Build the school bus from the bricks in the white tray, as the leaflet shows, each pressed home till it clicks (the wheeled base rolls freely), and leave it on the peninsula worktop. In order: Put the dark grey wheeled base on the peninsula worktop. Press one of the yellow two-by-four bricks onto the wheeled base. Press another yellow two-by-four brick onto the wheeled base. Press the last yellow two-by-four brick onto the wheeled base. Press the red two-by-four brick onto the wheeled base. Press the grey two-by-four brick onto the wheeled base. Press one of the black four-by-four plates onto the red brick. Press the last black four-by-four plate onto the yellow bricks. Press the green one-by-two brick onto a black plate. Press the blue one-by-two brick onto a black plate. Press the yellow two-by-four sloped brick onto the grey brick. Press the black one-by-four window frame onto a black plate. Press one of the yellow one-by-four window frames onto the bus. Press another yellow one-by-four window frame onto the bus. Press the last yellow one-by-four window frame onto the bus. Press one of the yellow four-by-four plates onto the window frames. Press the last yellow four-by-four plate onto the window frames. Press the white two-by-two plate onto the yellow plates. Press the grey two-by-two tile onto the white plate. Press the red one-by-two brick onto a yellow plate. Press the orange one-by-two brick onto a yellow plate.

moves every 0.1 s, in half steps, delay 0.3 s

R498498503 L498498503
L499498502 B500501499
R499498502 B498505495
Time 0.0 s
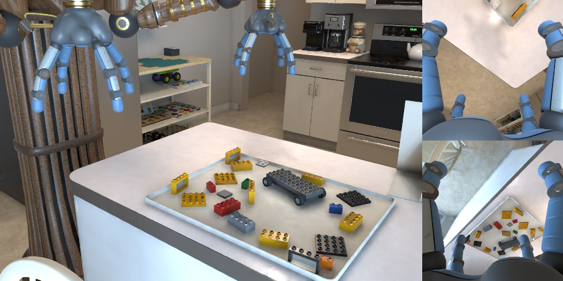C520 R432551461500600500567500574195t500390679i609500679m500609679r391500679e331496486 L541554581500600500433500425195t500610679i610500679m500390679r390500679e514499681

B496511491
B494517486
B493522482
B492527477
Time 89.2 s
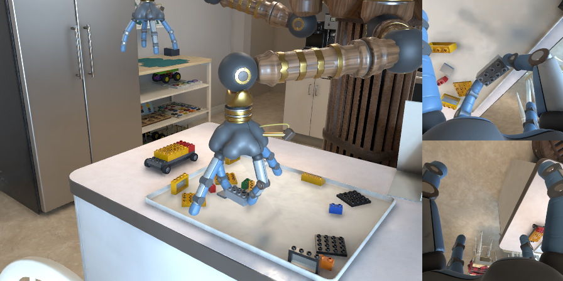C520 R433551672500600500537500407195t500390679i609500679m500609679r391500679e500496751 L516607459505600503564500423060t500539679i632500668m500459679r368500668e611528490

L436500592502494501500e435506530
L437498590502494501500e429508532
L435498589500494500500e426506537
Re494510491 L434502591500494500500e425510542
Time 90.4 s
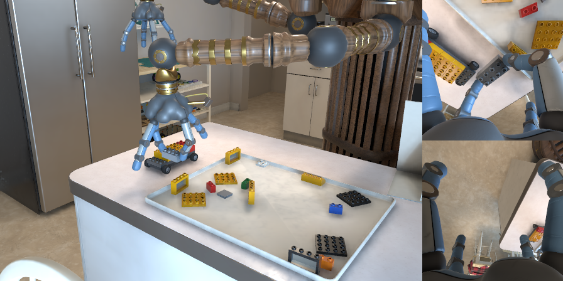C520 R433551672500600500537500407195t500390679i609500679m500609679r391500679e500497751 L469606520505600506575500434060t500539679i632500668m500459679r368500668e571529512

L478520531
L493512510
hold
hold
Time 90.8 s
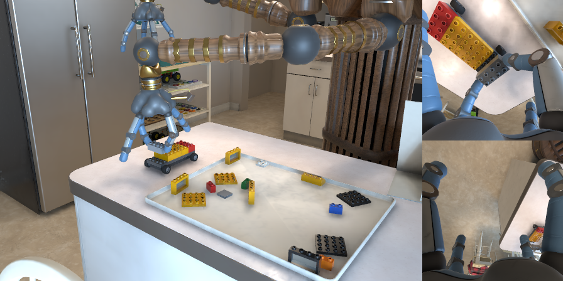C520 R433551672500600500537500407195t500390679i609500679m500609679r391500679e500496752 L458607536505600506577500437060t500539679i632500668m500459679r368500668e558530524

hold
hold
L503500499
hold
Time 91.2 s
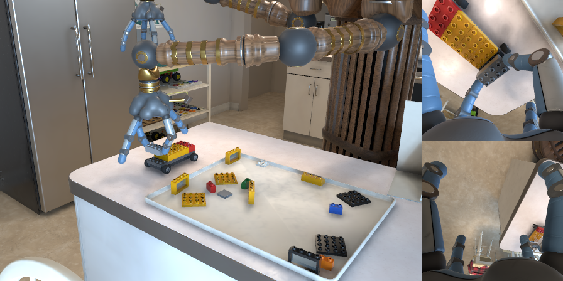C520 R433551672500600500537500407195t500390679i609500679m500609679r391500679e500496752 L456610538504600506578500437060t500539679i632500668m500459679r368500668e557531525

L504500498
L505500496
hold
hold
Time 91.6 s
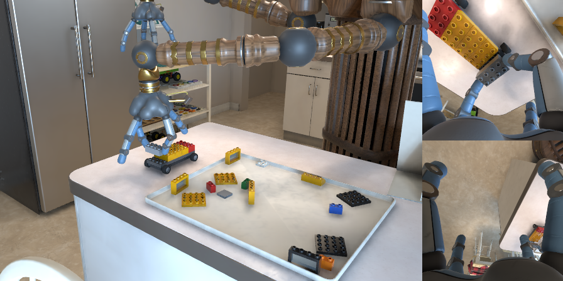C520 R433551672500600500537500407195t500390679i609500679m500609679r391500679e500496752 L456610538504600506578500437060t500539679i632500668m500459679r368500668e557531525

L504498501
hold
L504504501
L504518501499500502500
L506526502
L504518501
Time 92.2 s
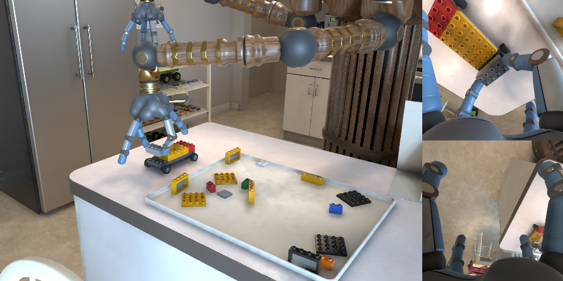C520 R433551672500600500537500407195t500390679i609500679m500609679r391500679e500496752 L456610538504600506578500437060t500539679i632500668m500459679r368500668e558532525

L503508499
L504504501t500497499i499500500m500507498
L506502502
L504500501
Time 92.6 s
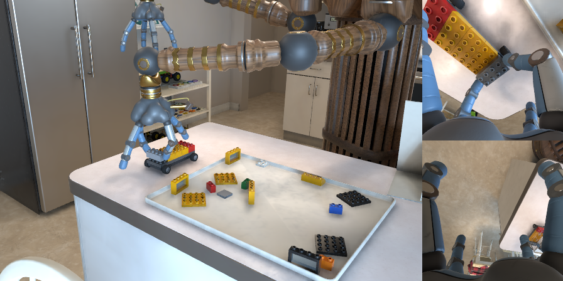C520 R433551672500600500537500407195t500390679i609500679m500609679r391500679e500496752 L456614538504600505578500437060t500539679i632500668m500459679r368500668e558534525

L503500499
hold
L503500502
L503502502
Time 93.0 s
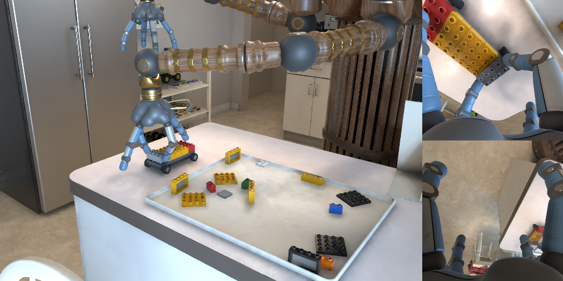C520 R433551672500600500537500407195t500390679i609500679m500609679r391500679e500496752 L456615538504600505578500437060t500539679i631500668m500460679r368500668e558535525

hold
hold
hold
hold
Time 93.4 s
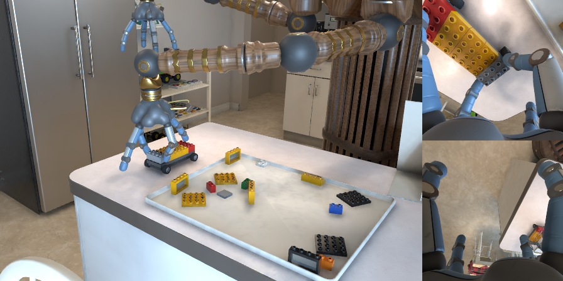C520 R433551672500600500537500407195t500390679i609500679m500609679r391500679e500496752 L456616538504600505578500437060t500539679i631500668m500460679r368500668e558535525

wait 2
L504500498508500495500
L502500497514500490500
L501500496515500488500
L501500496514500490500
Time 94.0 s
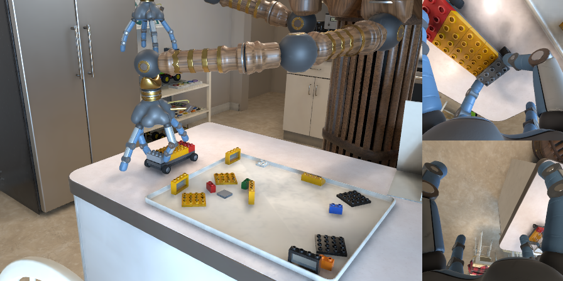C520 R433551672500600500537500407195t500390679i609500679m500609679r391500679e500496752 L456616538504600505578500437060t500539679i631500668m500460679r368500668e558535525

L504500498509500494500
hold
hold
hold
